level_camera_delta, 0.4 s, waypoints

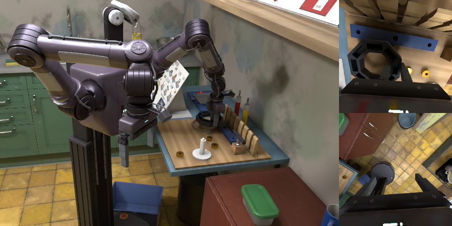R -62 506 740, 0 100 0, -53 0 -85, 110. L 260 764 1405, 0 100 0, 32 0 -95, 26. Base. Camera 842, 2 46 89, 100 -5 0

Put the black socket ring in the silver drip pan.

R500499502500500500500 L525489660500474500489 B500500500
